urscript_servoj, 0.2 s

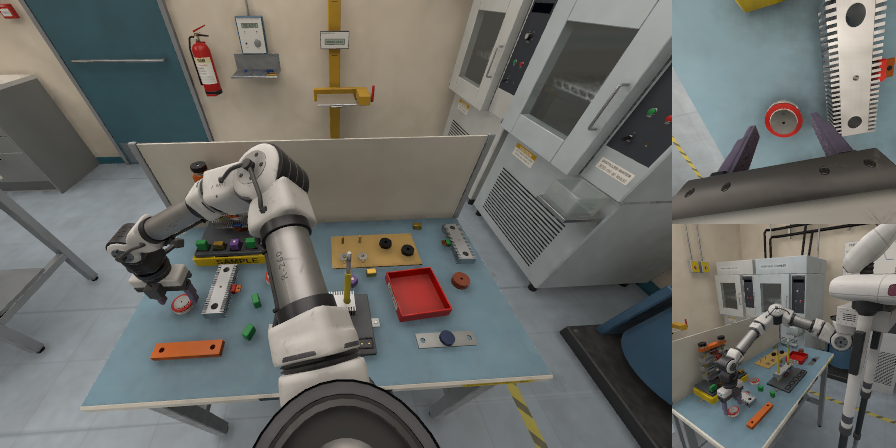R joints -18 109 -121 91 -68 60 89, 551 461 44, 0 2 -100, 15 -99 -2, 73. Torso joints 669. Base. Camera 252 8 645, 72 7 -69, 9 -100 0
servoj([-0.3120, 1.9110, -2.1123, 1.5827, -1.1871, 1.0417, 1.5463])
rq_move(86)
set_torso([0.669])
set_base([0.000, 0.000, 0.0000])

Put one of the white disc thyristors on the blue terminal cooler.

servoj([-0.3049, 1.8497, -2.0977, 1.5720, -1.2571, 1.0467, 1.5684])
set_base([0.000, 0.000, -0.0001])
